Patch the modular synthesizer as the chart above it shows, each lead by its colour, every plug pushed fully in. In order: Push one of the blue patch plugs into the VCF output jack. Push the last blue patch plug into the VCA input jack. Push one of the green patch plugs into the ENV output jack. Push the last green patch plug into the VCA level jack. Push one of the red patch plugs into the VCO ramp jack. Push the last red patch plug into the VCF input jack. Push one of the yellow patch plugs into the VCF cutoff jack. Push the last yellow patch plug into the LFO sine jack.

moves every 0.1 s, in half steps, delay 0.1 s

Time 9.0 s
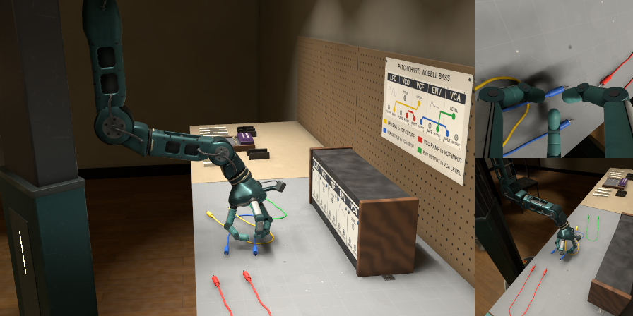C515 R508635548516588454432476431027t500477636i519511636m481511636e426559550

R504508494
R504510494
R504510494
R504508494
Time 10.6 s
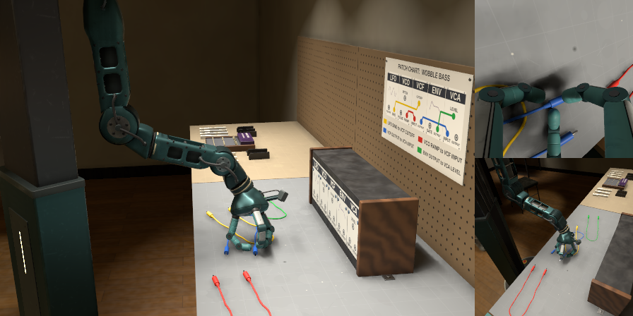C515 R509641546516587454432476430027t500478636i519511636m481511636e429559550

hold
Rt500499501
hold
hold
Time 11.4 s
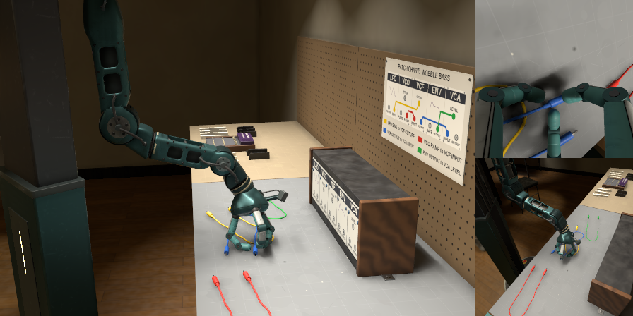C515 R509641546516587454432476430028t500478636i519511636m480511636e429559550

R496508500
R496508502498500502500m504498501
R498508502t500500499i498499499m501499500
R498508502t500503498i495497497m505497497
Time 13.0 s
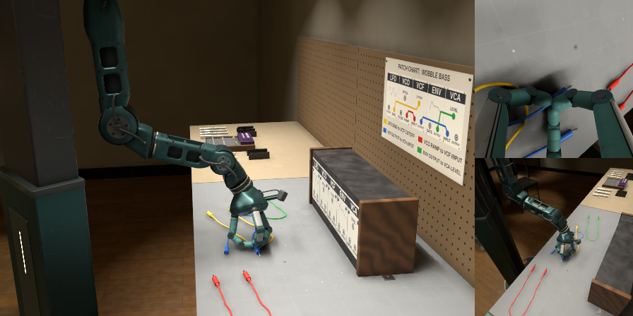C515 R508640546515588454433475430003t500488635i505503631m490506633e428559550

R498472502m504498499
R500478502t500504498i499499500
R502484502
Rt500503499i500500502m503498499
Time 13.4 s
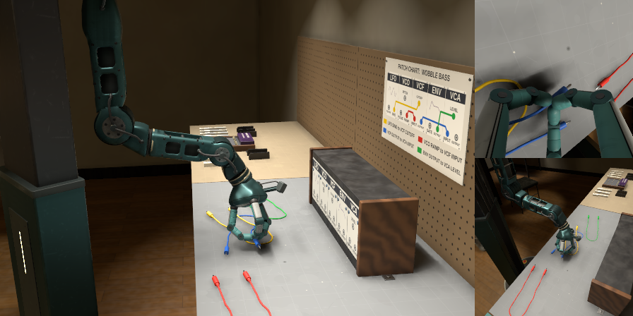C515 R508635546516588454433475430003t500488636i505503632m490506635e426559550

R500498500t500504498i499500501m504498498
Ri498499500m505497497
Rt500505497i497499499m506497497
R500498500500498500500
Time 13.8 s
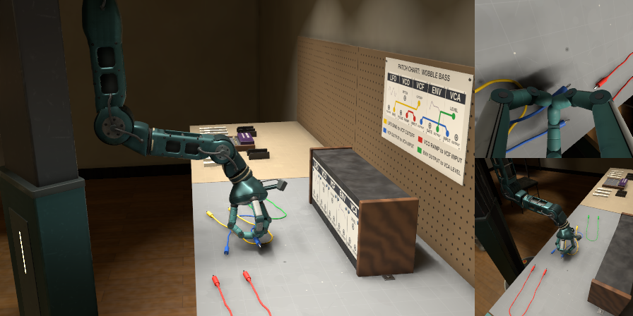C515 R508634547515588454433475430002t500488637i505503634m490506636e425559550

R502490502496490500500t500506496
R504484504492478500500m506496496
R510480508490466502500
R517478515488458503500
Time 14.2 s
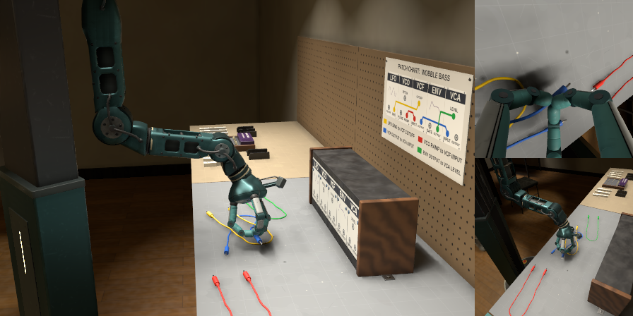C515 R509632547519586453439473425002t500489637i504503634m490506636e424559550

R525480519486450503500
R529484523486446503500i497498498m507496495
R533488525486444503500t500507495i496498497
R537492526488442501500t500508495i495497497m509495494
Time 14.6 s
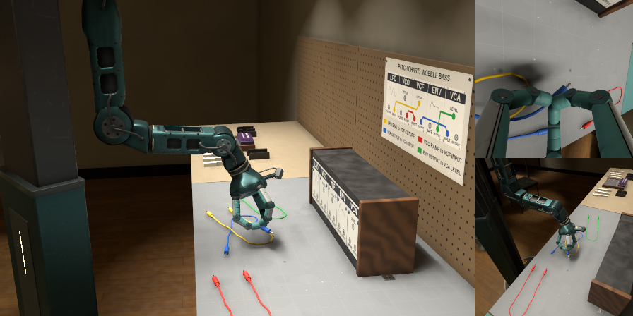C515 R514628551534582454469464412002t500489637i504503634m490506636e426559550

R543494526490440502500
R545498528492440502500i495497496
R551500528494440500500t500508494
R553502526498442500500m510494493
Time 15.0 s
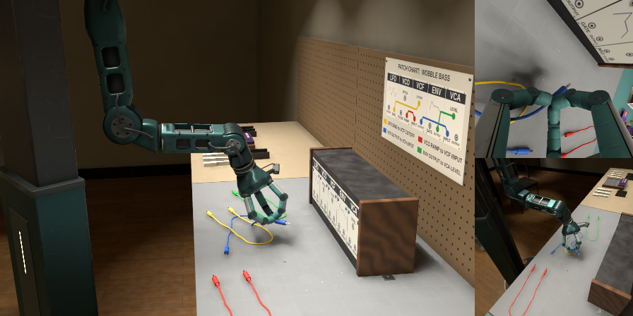C515 R523626557551579466509456411002t500489637i504502634m490506637e432559551

R555504522500448502500
R553508518502454502500
R545508514504462502500
R536506508504472502500t500507495i496498497m508495494
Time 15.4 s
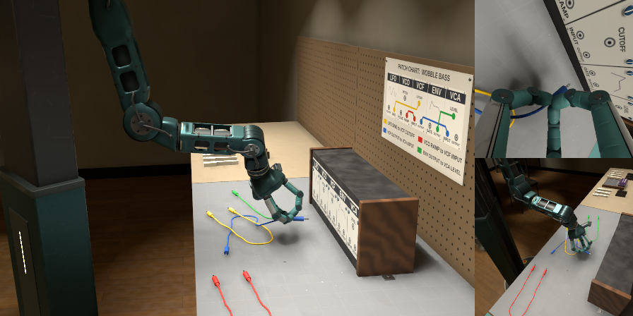C515 R535627563560579488543456421001t500489637i504502634m490506637e444557551

R522504503502486500500t500506496i497498498m507496495
hold
hold
R498498500
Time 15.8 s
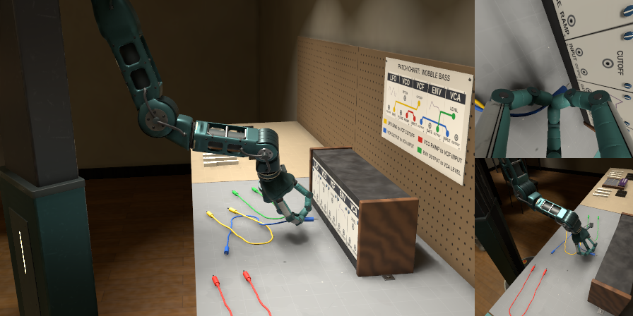C515 R540628564560580497553457427001t500489637i504502634m490506637e452555551

hold
R508500500498498498500
R516500503
R524500503500498496500
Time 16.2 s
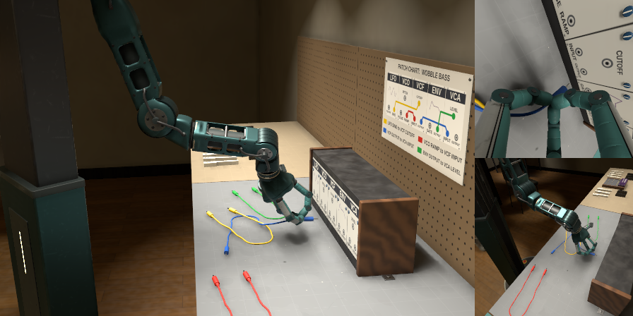C515 R541628564561579497553457427001t500489637i504502634m490506637e452555551

R528498503500498494500
R524498501500498496500
R518500503500498498500
R510500500500498498500
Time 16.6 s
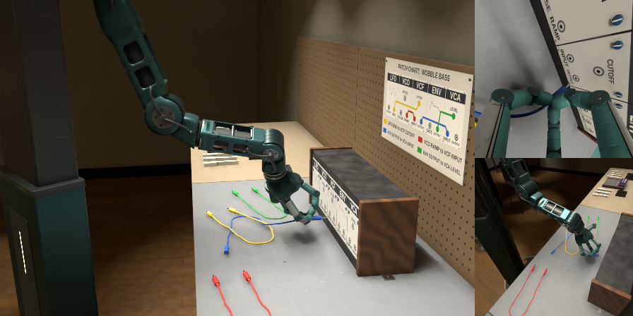C515 R546628565563578498553455428001t500489637i504502634m490506637e456554551

hold
R500498500
hold
R500500500
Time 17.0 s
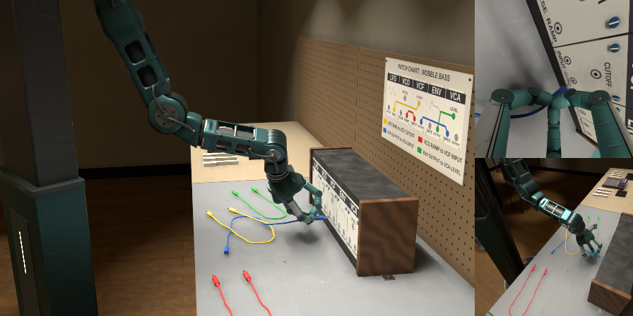C515 R547628565564577499553455429001t500489637i504502634m490506637e458553551

R508502498500498498500
R516502499502498496500
R514504499
R510504496500498498500
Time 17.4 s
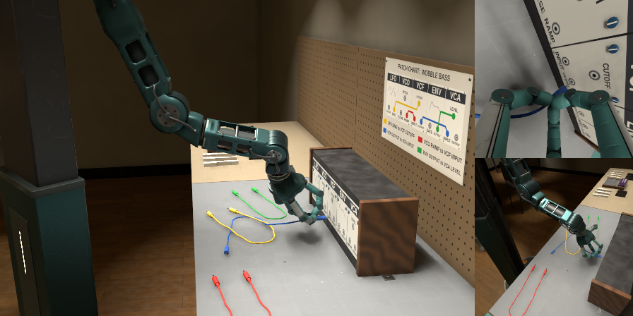C515 R549628565565576500553454429001t500489637i504502634m490506637e459553551

R508504496
R508502498500500500500
R510500502
R512498503
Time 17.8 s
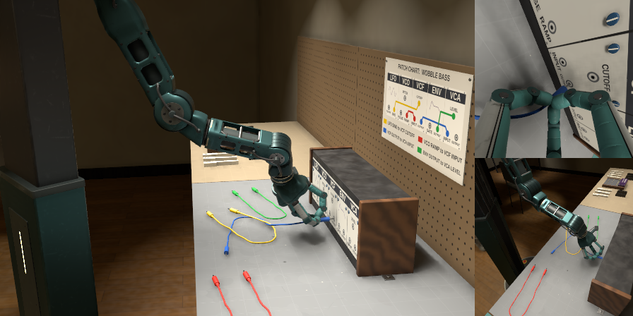C515 R551629564565576500553454429001t500489637i504502634m490506637e462552551

hold
R508498500t500507495i496498497m508495494
Rt500508494i495497496m509495493
Rm510494493
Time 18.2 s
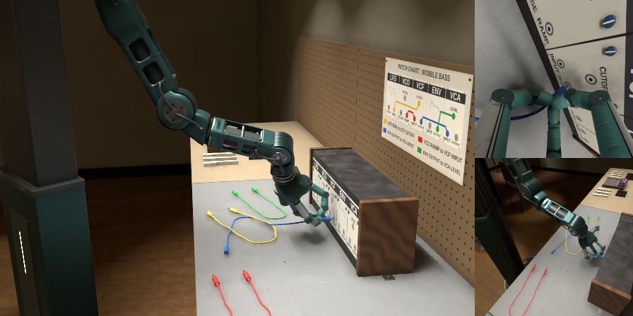C515 R552629565565576500554454429001t500489637i504502634m490506637e463551551

hold
hold
R508498502t500509494i493496495m511494492
R514498503t500510493i492496494m512493491
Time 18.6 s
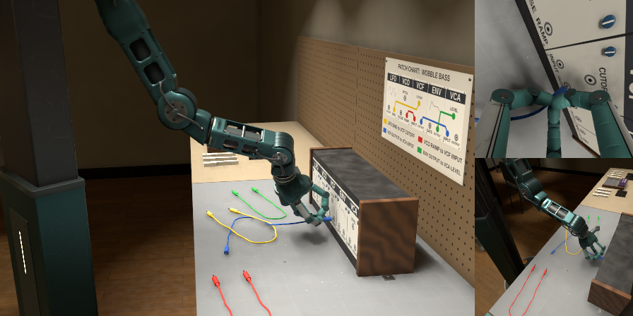C515 R552629565565576500553454429001t500489637i504502634m490506637e463551551

R516498501
R520498501m513493490
R524498503
R526496503
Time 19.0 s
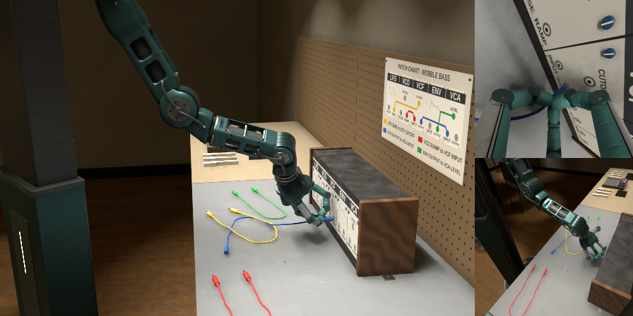C515 R553629565565576500554454429001t500489637i504502634m490506637e466550551

R524498501
R518498501
hold
hold
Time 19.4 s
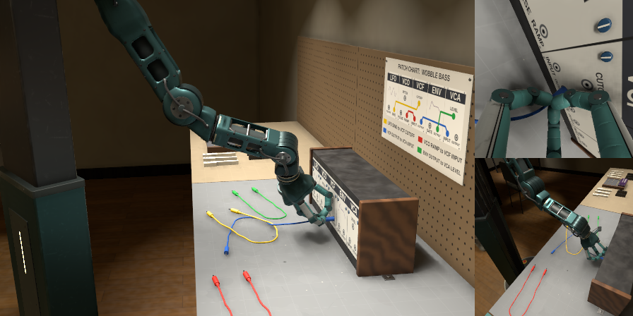C515 R554629565565576500554454429001t500489637i504502633m490506636e468549551

R514498501t500509493i494497495m511494491
R510498500t500503496i501500499m505497496
R506498500t500497498i508505502m498501499
R502498500t500494499i511506503m495503500
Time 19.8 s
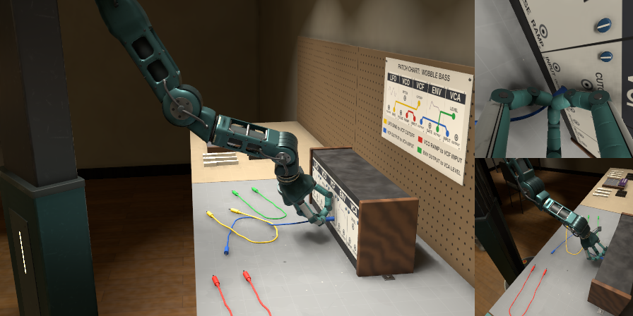C515 R554629565565576500554454429002t500489637i504502633m490506636e467549551

R498498500t500494500i511506504
R494500500t500496501i509505503
R492498500t500499501i507504503
R492498500i506503502
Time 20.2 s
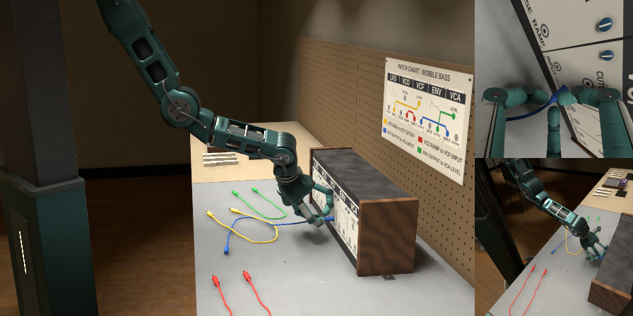C515 R554629565565576500553454429017t500482636i514508636m485508636e465550551

hold
Ri501500500
Ri498499499
hold
R496498500500502500500t500497499i501500499m497502500
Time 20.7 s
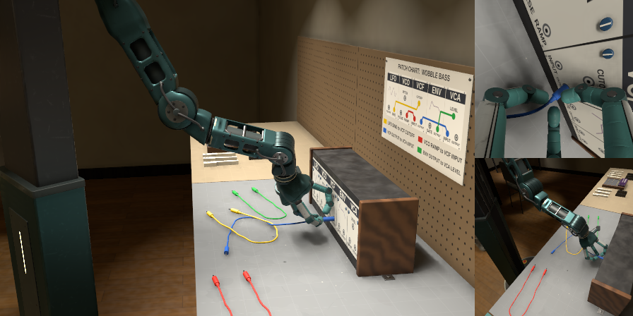C515 R553629565565576500553454429019t500483637i517510637m485509636e464551551

R482488497498510500500t500495500i503502500m495503500
R462478496494522502500t500495500
R442466495494534502500
R424456493494544502500
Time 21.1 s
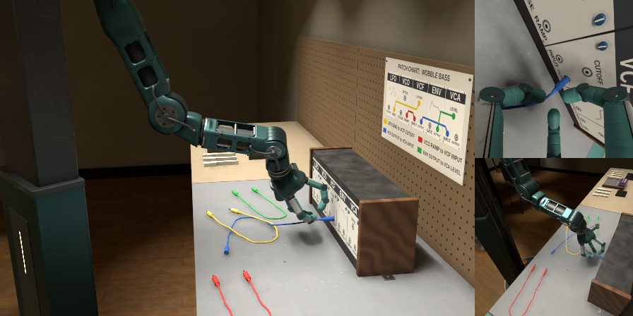C515 R547626564564576491545452425028t500478637i519511637m481511636e457554552

R414452488494550504500
R409450486496556506500
R411452486498560504500
R415456484500560502500
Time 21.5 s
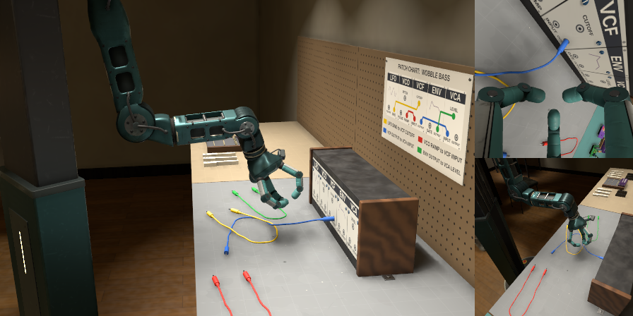C515 R528615561553577465516451414029t500477637i519511637m480511636e438558552

R421458485502560500500
R425462485506560500500
R430464487508560498500
R434468487508558496500
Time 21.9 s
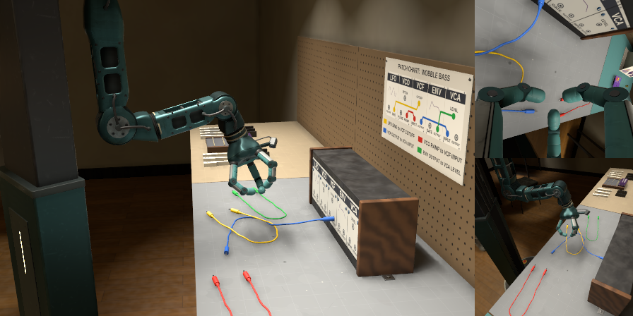C515 R511606557533579448477454414029t500477637i519511637m480511636e426559550

R438472487510558494500
R444474488512558493500
R450478488512558491500
R456482488512556491500
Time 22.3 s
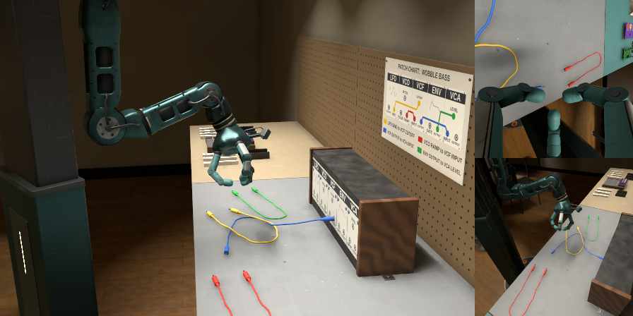C515 R497600554514582445441463429029t500477637i519511637m480511636e420559547

R466488493512550491500
R476492493510544490500
R486496495508536492500
R492500498506526496500
